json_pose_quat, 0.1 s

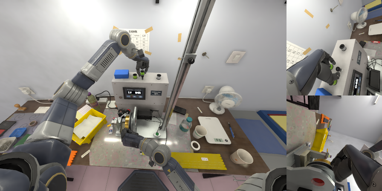R 351 110 959, 85 36 -38, -34 93 12, 0, tips 21 44 80, 18 45 123, 6 43 75, -10 40 66, -22 39 59. L 626 33 1175, 0 0 -100, -71 71 0, 17, tips 15 -24 124, 15 -68 126, 7 -43 74, -10 -40 66, -21 -39 60. Base. Head 3 46. Camera 114 4 1504, 69 4 -72, 5 -100 0
{"right": {"position": [0.351, 0.110, 0.959], "rotation": [0.538, -0.112, 0.822, 0.148], "gripper": 0.000, "thumb": [0.021, 0.044, 0.080], "index": [0.018, 0.045, 0.123], "middle": [0.006, 0.043, 0.075], "ring": [-0.010, 0.040, 0.066], "little": [-0.022, 0.039, 0.059]}, "left": {"position": [0.626, 0.033, 1.175], "rotation": [0.001, -0.383, 0.924, 0.002], "gripper": 0.017, "thumb": [0.015, -0.024, 0.124], "index": [0.015, -0.068, 0.126], "middle": [0.007, -0.043, 0.074], "ring": [-0.010, -0.040, 0.066], "little": [-0.021, -0.039, 0.060]}, "base": [0.000, 0.000, 0.000], "head": [0.050, 0.799]}

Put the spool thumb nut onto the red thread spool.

{"right": {"rotation": [0.539, -0.112, 0.822, 0.147], "index": [0.018, 0.046, 0.123], "ring": [-0.010, 0.040, 0.067]}, "left": {"position": [0.625, 0.034, 1.162], "rotation": [0.000, -0.384, 0.924, 0.001], "gripper": 0.013, "thumb": [0.015, -0.026, 0.124], "index": [0.016, -0.063, 0.125], "middle": [0.007, -0.043, 0.075], "ring": [-0.010, -0.040, 0.065]}, "head": [0.052, 0.799]}
